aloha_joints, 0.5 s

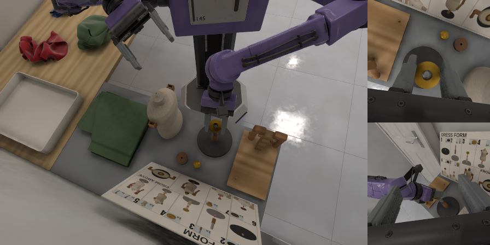R joints 151 92 69 144 82 57 30, 415 -170 1183, 73 58 -36, 49 -81 -32, 94. L joints 114 19 69 104 60 76 56, 522 -17 936, 46 -9 -88, -19 -98 0, 40. Torso joints 684. Base. Camera 757 -38 1559, -38 -12 -92, -3 99 -12
[1.994, 0.326, 1.213, 1.815, 1.050, 1.332, 0.983, 0.43, 2.633, 1.601, 1.199, 2.508, 1.423, 0.995, 0.527, 1.00, 0.684, 0.000, 0.000, 0.000]

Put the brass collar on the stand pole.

[1.895, 0.304, 1.149, 1.815, 0.937, 1.255, 1.091, 0.32, 2.633, 1.600, 1.199, 2.508, 1.423, 0.995, 0.527, 1.00, 0.684, 0.000, 0.000, 0.000]
